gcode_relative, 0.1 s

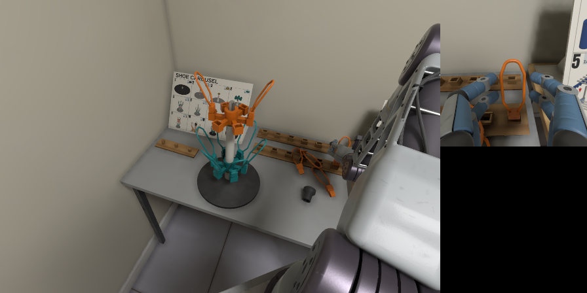R 682 -538 76, 69 -59 -41, -65 -76 1, 55, tips 19 -36 146, 18 36 147, -18 36 147, -18 -36 147. Base. Head -19 44. Camera 252 163 698, 68 -23 -69, -32 -95 0

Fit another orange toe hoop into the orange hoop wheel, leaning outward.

G91 G1 X0.0 Y0.0 Z0.0 A0.0 B0.0 C0.0 S47.3
M100 (thumb) 0.0 4.0 0.0
M100 (index) 0.0 -3.0 0.0
M100 (middle) 0.0 -3.0 0.0
M100 (ring) 0.0 3.0 0.0
